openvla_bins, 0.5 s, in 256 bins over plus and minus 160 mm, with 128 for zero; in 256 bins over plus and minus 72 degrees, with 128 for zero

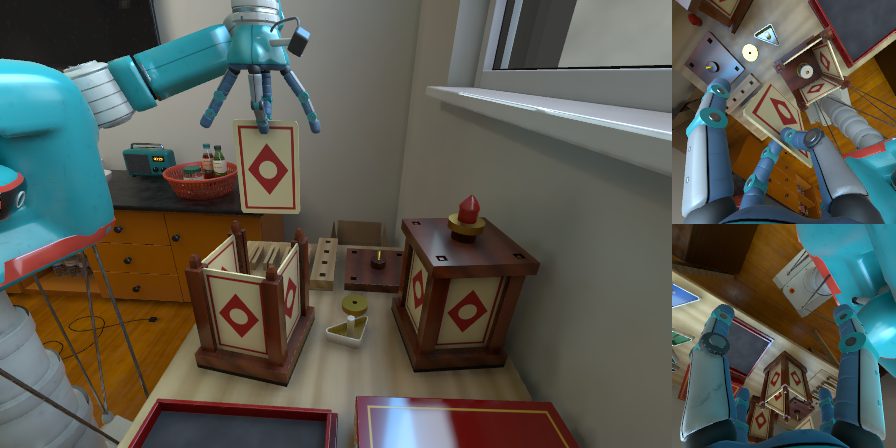R -377 -41 263, -3 90 43, 25 -41 88, 126, tips 0 -73 123, 72 0 123, 0 72 123, -72 0 123. L -107 -146 474, -2 90 44, 1 44 -90, 0, tips 0 4 122, 76 0 122, 0 -6 122, -86 0 117. Base. Camera 427, 2 -90 -43

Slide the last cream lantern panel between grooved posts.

128 128 128 128 128 128 255 128 128 128 128 128 128 128 128 128 128 128 128 124 142 115 128 147 137 0 128 128 128 128 128 128 128 129 128 128 128 128 128 128 128
